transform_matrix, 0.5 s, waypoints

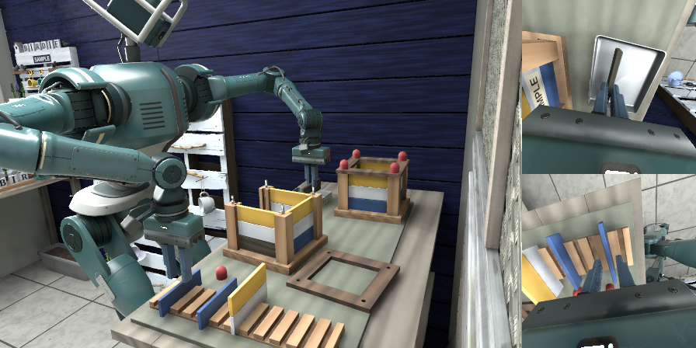R 345 -270 74, 0 0 -100, -100 0 0, 26. L 395 329 83, 0 0 -100, -100 10 0, 7. Base. Camera 820 -773 451, -47 84 -27, 88 47 -6
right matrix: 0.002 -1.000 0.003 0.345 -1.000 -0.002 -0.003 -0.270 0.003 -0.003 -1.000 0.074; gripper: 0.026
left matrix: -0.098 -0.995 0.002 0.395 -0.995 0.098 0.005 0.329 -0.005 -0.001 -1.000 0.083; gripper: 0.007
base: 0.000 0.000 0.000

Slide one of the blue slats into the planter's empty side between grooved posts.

right matrix: 0.001 -1.000 0.004 0.345 -1.000 -0.001 -0.003 -0.270 0.003 -0.004 -1.000 0.049
left matrix: -0.090 -0.996 0.003 0.397 -0.996 0.090 0.005 0.330 -0.006 -0.002 -1.000 0.047; gripper: 0.000
